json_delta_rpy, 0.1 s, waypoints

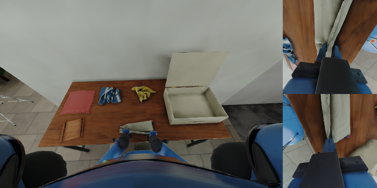R 300 -94 37, 50 0 -87, 87 0 50, 2. L 326 103 28, 50 0 -86, -86 0 -50, 26. Base. Camera 104 -3 858, 60 -2 -80, -4 -100 0

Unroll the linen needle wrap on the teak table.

{"right": {"rotation": {"roll": 0.0, "pitch": 0.8, "yaw": 0.0}, "grip": 0.05}, "left": {"position": {"x": -13.1, "y": 1.6, "z": 19.8}, "rotation": {"roll": 0.0, "pitch": 0.1, "yaw": 0.0}}, "base": {"forward": -0.3, "left": -0.7, "turn_left": 0.0}}
